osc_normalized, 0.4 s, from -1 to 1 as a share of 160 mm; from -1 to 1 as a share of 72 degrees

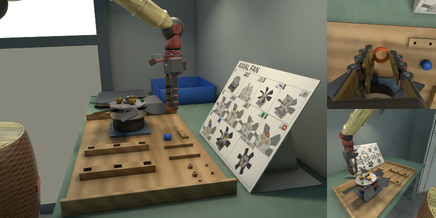R 704 110 105, -1 0 -100, 3 -100 0, 30. Base. Camera 416 -909 387, 23 93 -28, 97 -24 -3

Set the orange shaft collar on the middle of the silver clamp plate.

[-0.399, 0.035, 0.336, -0.001, -0.003, 0.000, 0.61, 0.000, 0.000, 0.000]
